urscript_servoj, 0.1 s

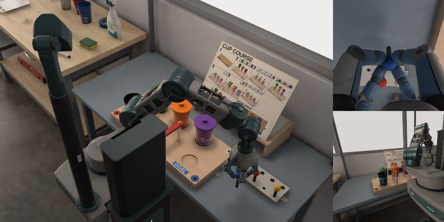R joints 95 61 33 87 -1 60 -111, -354 -349 94, 0 -1 -100, 72 -70 0, 22, tips 0 -20 156, 22 0 157, 0 21 157, -19 0 157. Torso joints 593. Base. Camera -794 437 1226, 55 -49 -68, -67 -74 0
servoj([1.6514, 1.0661, 0.5735, 1.5196, -0.0099, 1.0410, -1.9348])
rq_move(220)
set_thumb([0.000, -0.020, 0.156])
set_index([0.022, 0.000, 0.157])
set_middle([0.000, 0.021, 0.157])
set_ring([-0.019, 0.000, 0.157])
set_torso([0.593])
set_base([0.000, 0.000, 0.0000])

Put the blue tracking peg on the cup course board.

servoj([1.5616, 1.2029, 0.4427, 1.7185, 0.0013, 0.9808, -1.9919])
rq_move(245)
set_thumb([0.000, -0.007, 0.151])
set_index([0.003, 0.000, 0.148])
set_middle([0.000, 0.001, 0.147])
set_ring([0.000, 0.000, 0.147])
